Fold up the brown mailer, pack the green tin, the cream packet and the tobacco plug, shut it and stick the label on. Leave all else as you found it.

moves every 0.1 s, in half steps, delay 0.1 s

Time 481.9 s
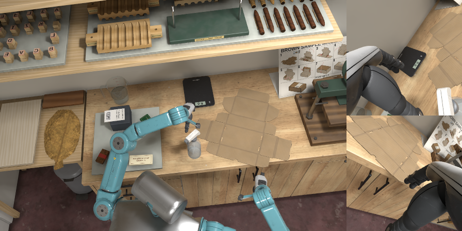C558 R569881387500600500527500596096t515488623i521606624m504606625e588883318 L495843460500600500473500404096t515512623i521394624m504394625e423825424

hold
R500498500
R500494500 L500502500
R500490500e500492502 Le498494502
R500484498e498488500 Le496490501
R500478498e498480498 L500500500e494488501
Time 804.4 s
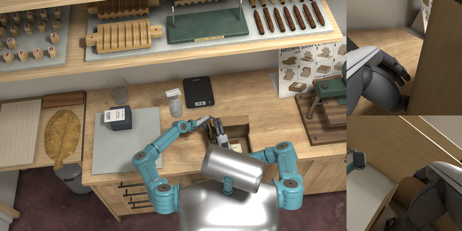C558 R527871470475493596500400493052t515516624i520585625m504581625e604867423 L530904481575559470463500407030t515476624i521431625m504431625e439865417

Rt500495500m500501500
R498500500498500500500m500501500
R498496498494500499500i501498500
R499490494486500499500t500498500i501497500
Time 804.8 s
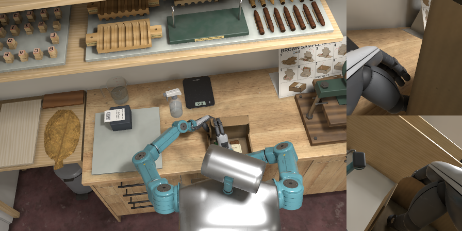C558 R527871470474494597500400494053t515514624i521582625m504581625e604867424 L530904481575559470463500407030t515476624i521431625m504431625e439865417

R500482490476500499500e519484506
R501476484467500499500e521480507 Lt500501500
R502472482464500498500
R500470480464500498500 L500500500
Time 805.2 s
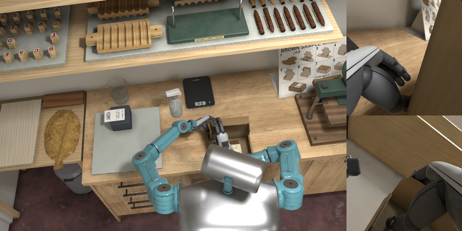C558 R527868467475513596500401513052t515513624i522579625m504581625e609863424 L530904481575559470463500407030t515476624i521431625m504431625e439865417

R501470478464500498500i500501500
R501470478462500498500e507482508
R503468478462500498500e502480511
R503468478464500498500e496482509
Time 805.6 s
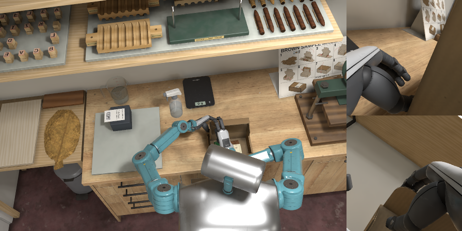C558 R527862462475539588498408540053t515513624i522580625m504581625e611860426 L530904481575559470463500407031t515477624i521431625m504431625e439865417

R503470478464500498500e492486509 Lt499500500
R504470482462500498500e490484510
R506472489462500498500e492482510 Lt500499500
R509474496463498500500e498480510
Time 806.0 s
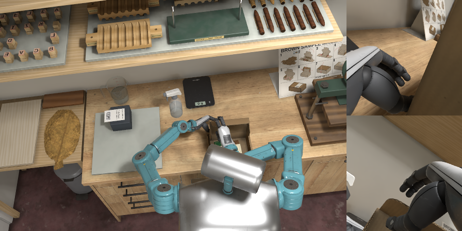C558 R528857458475562574497423564053t515513624i522580625m504581625e610856428 L530904481575559470464500407031t515477624i521431625m504431625e439865417

R510478502463498502500e505482507
R513480507462496504500e509482504
R514482511462496506500e514486501
R516484514462496506500e514484501
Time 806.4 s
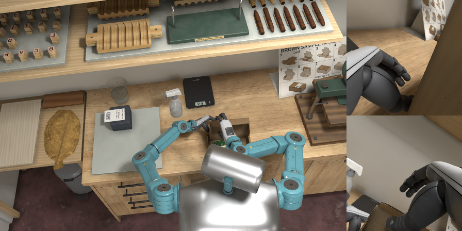C558 R530853458472579554497443582053t515513624i522580625m504581625e612853429 L530904481575559470464500407030t515476624i521431625m504431625e439865417

R515486517462496504500
R514486519462496504500
R514488521462496506500
R511490523462496506500
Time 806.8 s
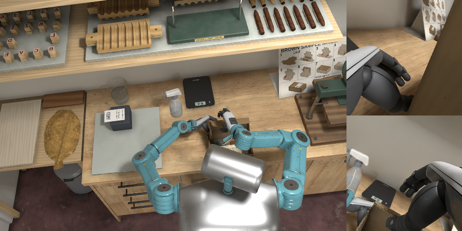C558 R533850461467591526496471596053t515513624i522580625m504581625e614850429 L530904481575559470464500407030t515476624i521431625m504431625e439865417

R512492529463498509500
R509494535463500511500
R506498540465500511500
R503502544465500511500
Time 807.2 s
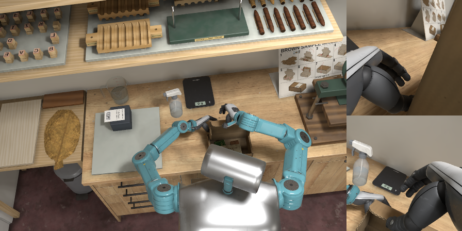C558 R535849466461592503496495600053t515513624i522580625m504581625e614848430 L530904481575559470464500407030t515476624i521431625m504431625e439865417

R501504543467500511500
R500506539471500510500
R500504529478500506500
R501502516487500503500
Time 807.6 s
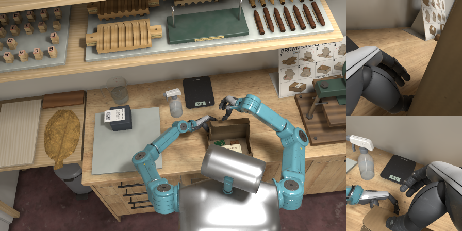C558 R535850473455587482495517598053t515513624i522580625m504581625e610847431 L530904481575559470464500407030t515476624i521431625m504431625e439865417

hold
R500500502
hold
hold
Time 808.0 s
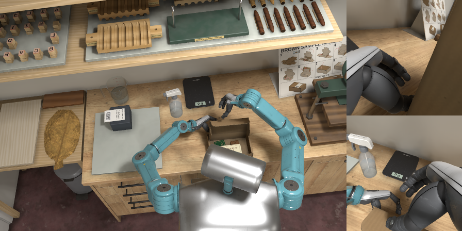C558 R535849475454586479495521598053t515513624i522580625m504581625e610847432 L530904481575559470464500407030t515476624i521431625m504431625e439865417

R501524496490500500500 L499500496500496502500e489490502
R501546494479498502500 L500500492500494500500e484488499
R501556494475498503500 L499500494
R501552494475498503500t500501500i499500500
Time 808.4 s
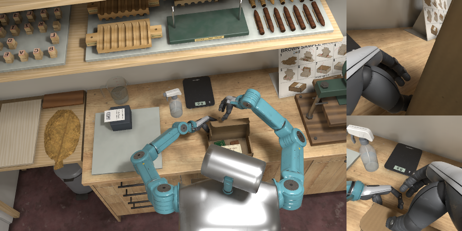C558 R535857474453583469494532594053t515513624i522580625m504581625e609850431 L530904480576559473466500406029t515475624i521431625m504431625e437864417

R501540494475498501500m500499500
R501524494478500499500t500502500i500498500m500498500
R499518494480500498500t500504500i500497500
R500518492482500498500t500508500i500495500m500498500
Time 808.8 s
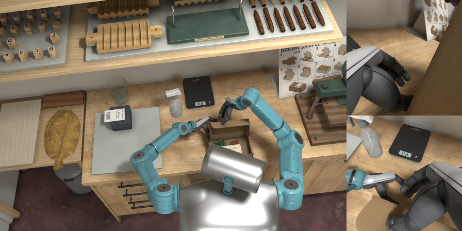C558 R535863472453576455493548588050t515514624i521579625m504579625e607852430 L530904480576559472466500406029t515475624i521431625m504431625e437864417

R503520476t500510499i500494500m500497500
R505522458500500500500t499497500i500503500m500501500
R505528450t499493500e531528478
R504536452i500503500m500501500
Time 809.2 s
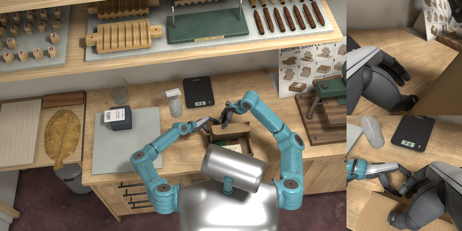C558 R536868464453575453493550586048t516516624i521578625m504579625e611856428 L530904480576559472466500406029t515475624i521431625m504431625e437864417

R502542460504500501500t499492500i500504500m500504500
R503544468510500500500i500502500m500503500
R503538478516500501500t499494500i500504500m500504500
R501534484518500502500t499500500i500501500m500499500
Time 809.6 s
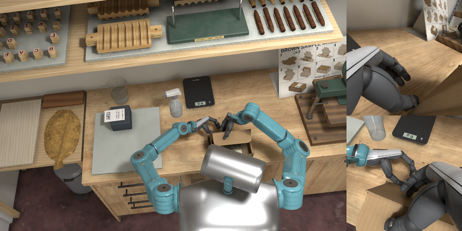C558 R536876457453577458493545589061t516506624i521582625m504583625e616863422 L530904480576559472466500406029t515475624i521431625m504431625e437864417

R500530492522500501500t499506500i500497500m500499500
R501524494524500501500t500514500i500494500m500497500
R502518492524500501500m500499500
R500516492524500501500m500499500
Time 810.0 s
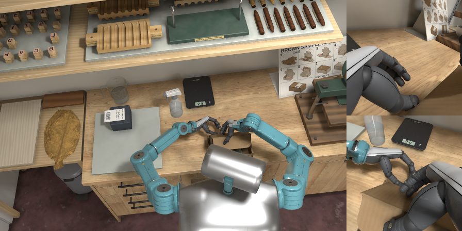C558 R536880456452583471493529595057t516508624i521577625m505582625e620867417 L530904480576559472466500406029t515475624i521431625m504431625e437864417

R500516492524500503500t499509500m500498500
R502516492524500503500
R502516492524500501500t499508500
R502516492526502501500t499509500i500499500m500498500
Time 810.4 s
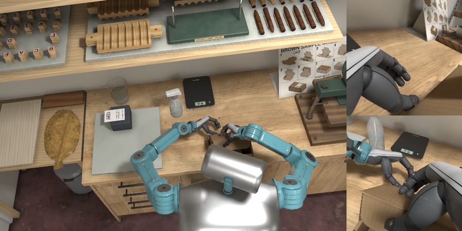C558 R536883454451586486492512599053t516510625i521577625m505580625e624871412 L530904480576559472466500406029t515475624i521431625m504431625e437864417

R502516492526502501500t500512499i500496500m500497500
R500518490526500501500t499510499i500497500
R500518492526500501500t499507500i500499500
R502520492526500501500t499503500i500502500m500499500 Lt500501500
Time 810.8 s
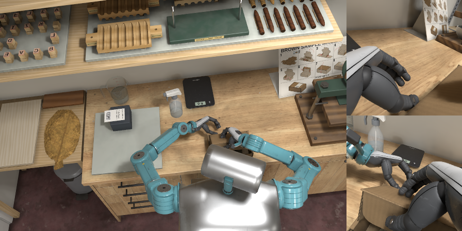C558 R536886451449586504492491599048t516513624i521574625m505579625e627875405 L530904480576559472466500406029t515475624i521431625m504431625e437864417

R501520494524502501500t499501500i500503500
R502520492524502501500t499501500i500502500 Lt500502500
R502524490526500501500t499501500i500499500
R502528488526500501500t500501500i500499500m500501500
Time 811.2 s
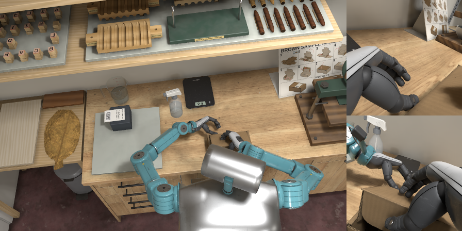C558 R537890449448583519492473596052t517510625i521575625m505579625e630879396 L530904480576559472466500406029t515475624i521431625m504431625e437864417

R501524488512500501500t500499500i500501500m500502500
R501518488494502499500t500501500i500501500
R500516490486500499500t500501500i500502500m499500500e502496509 Lt500502501
R500516490484500499500t500499500i500506500m500502500e502494509 Lt500502501
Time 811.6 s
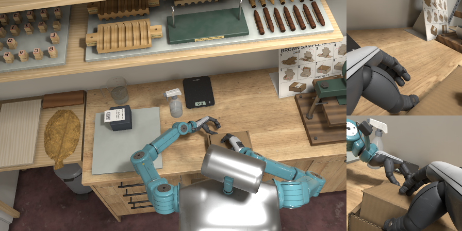C558 R537893446448584517492476597057t517509624i521577625m505584625e631881393 L530904480576559472466500406030t515476625i521431625m504431625e437864417

R502516488t499492500i500513500m499507500e502498500
R502518488t499498500i500507500m499502500
R502522490502500500500t499495500i500508500m499505500 Lt500499499
R501522494504500501500i500505500m499504500
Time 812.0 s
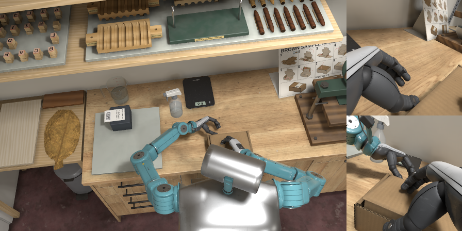C558 R537897444448584516492477597071t516504625i521588625m505592625e632881391 L530904480576559472466500406030t515476624i521431625m504431625e437864417

R501522494506500499500t499498500
R501520496m499502500
R500518500
R502516502m498499500
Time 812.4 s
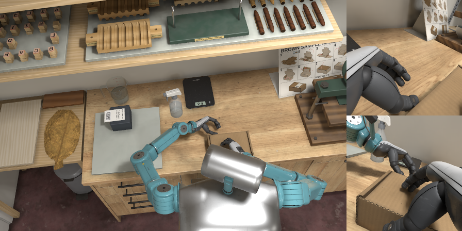C558 R537899443448583519492473596076t515502625i521591625m505595624e632882388 L530904480576559472466500406029t515475624i521431625m504431625e437864417

Rm498498501 Lt501501501
Rm498497501
R501514504494502499500m498496501
hold
Rm497495502
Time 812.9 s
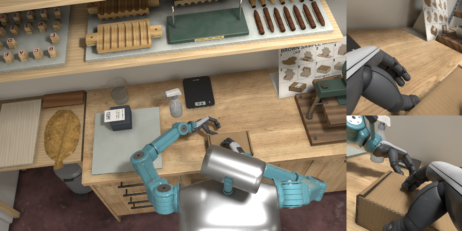C558 R537899443448583520493473596075t515502625i521591625m505594625e632883387 L530904480576559472466500406030t515476625i521431625m504431625e437864417

hold
Rm497495502
Rm497494502
hold
Rm496494501 L500502502
Rm496494501
Rm496493501
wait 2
R502508502 L491496506t499500499
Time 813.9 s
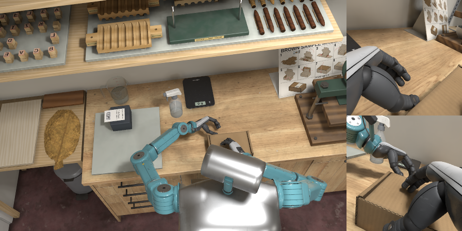C558 R537899443448583520493472596075t515502625i521591625m504593626e632883387 L530904480576559472466500406030t516476625i521431625m504431625e437864417

R502496500491500496500m497492501 L475488511
R500476502491500494500m497492500 L453476510
R502454502493502492500t500502500i500497500m500496499 L432466504
R514438509494502489500t500508500i500492500m502497499e495472552 L418460491
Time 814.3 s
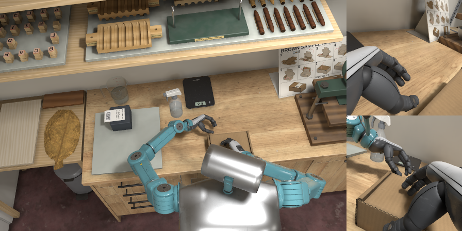C558 R538892443452586516492477597070t515503625i521589625m502587626e631882392 L518898481576559473466500406030t515476624i521431625m504431625e432862415

R530438514493500486500t500511500i500488500m503493499 L412458481t500499500i500501500m500501500
R554456526493500486500t500511500i500488500m502488500 L412458473500500500500t501497500
R575474534495500487500t500510500i500495500m501495500 L413464467t500499500
R586482539494500489500t500503500i500495500m500495500 L414466461t500498500i500501500m500501500e437470448
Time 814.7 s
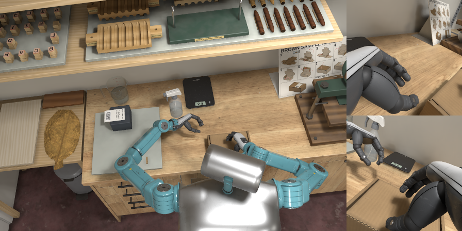C558 R550884449461591512490482598046t515516625i521577625m504577625e637872399 L500890475576559473467500406027t515474624i521432625m504432625e418857406

R586484539494500489500t500503500 L413468457t500494499i500504499m500502499
R586486539495500487500t500500499i500498500m500499500 L413470457t500500501i501500500m500501500
R584488538495500487500t500509498i500494499m500497499 L413470457t500502501m500499501
R586488539495502487500t500501500i500499500m500499500 L413468457i500498501
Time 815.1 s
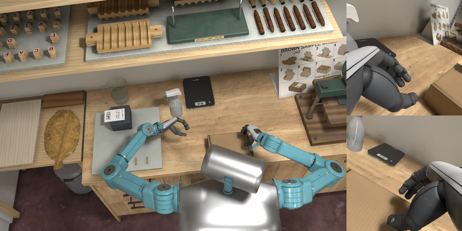C558 R566882456468594509489487598041t515519624i521574625m504575625e648859395 L483884467576559473467500406025t515473624i521433625m504433625e406851393

R586488539495502487500t500506500i500496500m500497500 L415470457t500502500m500499500
R580486535494500489500t500498501i500502501m500500501 L419472458
R573488532494500489500i500502500 L426474464
R554492526m500501500 L445480472
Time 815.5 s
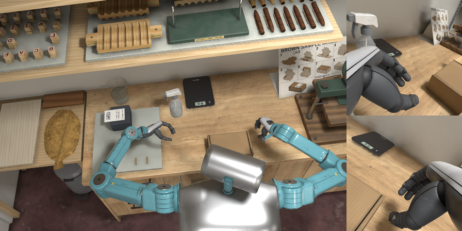C558 R584879463476597505488492599038t515521624i521573626m504574626e654850392 L466878459576559473467500406028t515475624i521432625m504432625e399843381

R536496516499500496500 L465488482
R517498508
L496498499
L500500500
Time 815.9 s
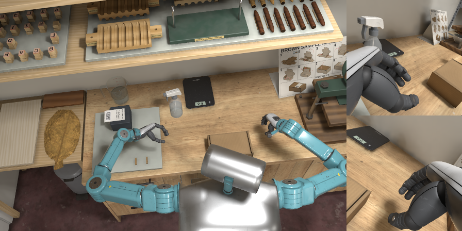C558 R589878465478597504488493599039t515520624i521574625m504574625e655849391 L462876456576559473466500406028t515475624i521432625m504432625e397841378

hold
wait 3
L499502504500498502500
L496504509501496504500
L490508516503492507500
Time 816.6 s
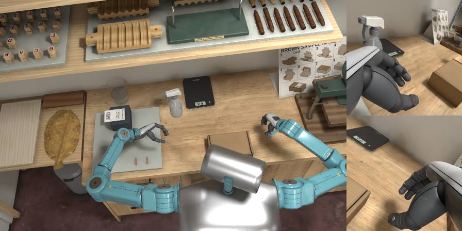C558 R588878465478597505488493599039t515520624i521574625m504574625e655849391 L461877457576560474467500405028t515475624i521432625m504432625e397841378

L484514525504488509500
L478516534506484511500
L472516545509480514500
L466516552513474517500
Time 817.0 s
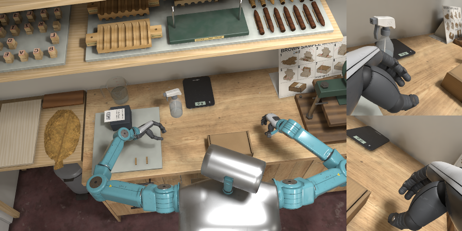C558 R588878465478597505488493599039t515520624i521574625m504574625e655849391 L457880465573567485478502402028t515475624i521432625m504432625e398841380

L461512559517472518500e503510505
L453506566521468517500e503516503
L448498571525466518500e505516505
L446488572529466516500e505512505
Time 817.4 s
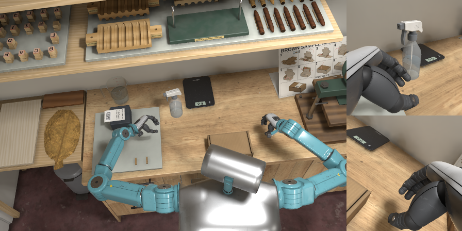C558 R588878465478597505488493599039t515520624i521574625m504574625e655849391 L447882479565576510499514401028t515475624i521432625m504432625e398844381

L444476572534468515500e505512505
L442466570540468513500e505514505
L445454564545472512500e505516503
L451444557547476510500e507516506
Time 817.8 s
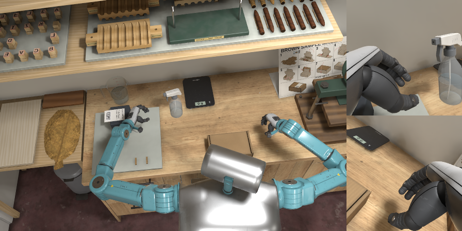C558 R588878465478597505488493599039t515520624i521574625m504574625e655849391 L435875495552573544518541411028t515475624i521432625m504432625e400847382

L459436547549482510500e507518506
L470432535551490511500e507520504
L481434523551498511500e509522504
L490442510545504512500
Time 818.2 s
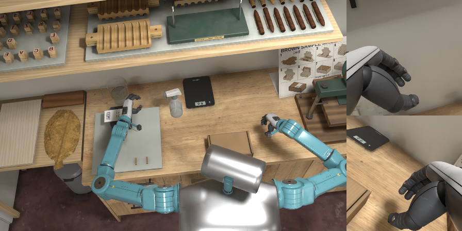C558 R588878465478597505488493599039t515520624i521574625m504574625e655849391 L428860504542555572520571433028t515475624i521432625m504432625e401850383

L496464499536508514500e506516499
L500486492527510518500e505514495
L503506486516514522500e503510495
L506516483509516524500e501506494
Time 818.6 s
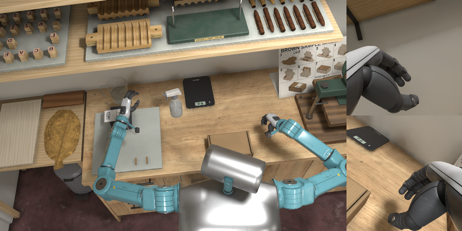C558 R589878465478597505488493599039t515520624i521574625m504574625e655849391 L428855503542545579506585448028t515475624i521432625m504432625e402852382

L507526479505518524500e499504494
L509534477501520523500e499502494
L509540477495518523500e499502496
L507546477491518523500e499502496
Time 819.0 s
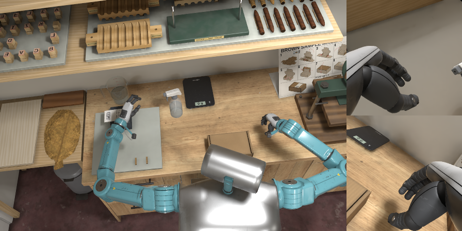C558 R588878465478597505488493599039t515520624i521574625m504574625e655849391 L430862498544552573484585449028t515475624i521432625m504432625e402853381

L505550478489516522500e499502496
Re502494502 L501548478488514520500e500500498
L498546479486512517500e501500496
L496544481485510515500e500500498
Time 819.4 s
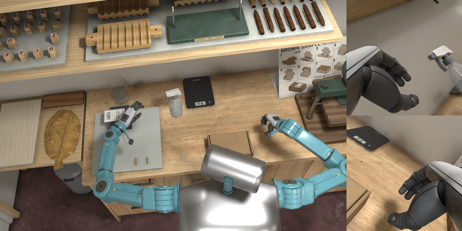C558 R588878465478597505488492599039t515520624i521574625m504574625e656848391 L430873493543564564467577445028t515475624i521432625m504432625e402854380

L496540483487508514500e500502498
L495532485487508512500e498500498
L494524489490506508500e500500502
L496516491492502507500
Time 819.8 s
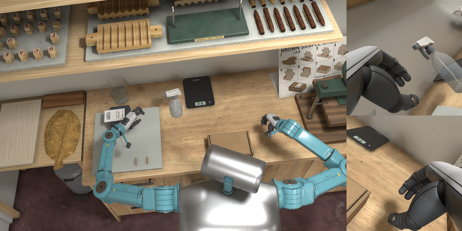C558 R588878465478597505488493599039t515520624i521574625m504574625e656848391 L429880489540573555458568441028t515475624i521432625m504432625e402854380

L499508496
L500504498
hold
hold
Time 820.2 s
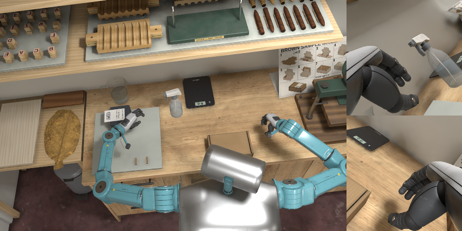C558 R588878465478597505488493599039t515520624i521574625m504574625e656848391 L429882489539574554457567440028t515475624i521432625m504432625e402853380

hold
hold
hold
L500498500
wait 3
B500501500
B499507499
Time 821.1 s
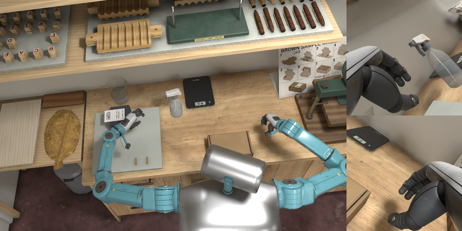C558 R588878465478597505488493599039t515520624i521574625m504574625e656848391 L429881489539574554457567440028t515475624i521432625m504432625e401853380

R500500500 L498500500 B497517496
B495529494
B494539492
B493547490
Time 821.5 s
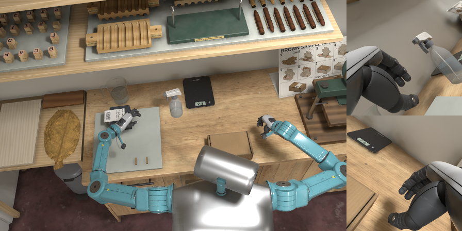C558 R579878462478597505490493599039t515520624i521574625m504574625e645848386 L419881488540574554456567440028t515475624i521432625m504432625e390853380

B492553489
B491559488
B491563487
B491564486
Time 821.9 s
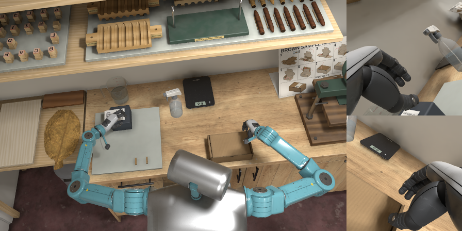C558 R554878456478597506494493600039t515520624i521574625m504574625e620848378 L396881488542574552453567442028t515475624i521432625m504432625e366853381

B491564487
B491562487
B491557488
B492552489
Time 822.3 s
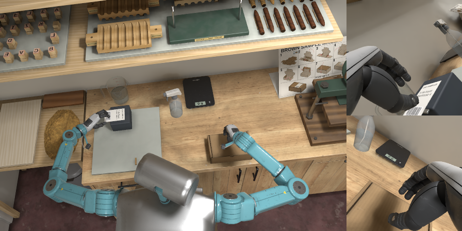C558 R534878451479597507497493600039t515520624i521574625m504574625e594848370 L377882489544574550451567444028t515475624i521432625m504432625e340853383

B493545491
B495536492
B496526494
B497516497
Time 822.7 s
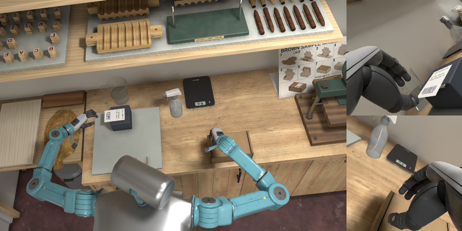C558 R520878448479598507500493600039t515520624i521574625m504574625e578848366 L363882490545574549450567445028t515475624i521432625m504432625e324853385

hold
hold
hold
hold
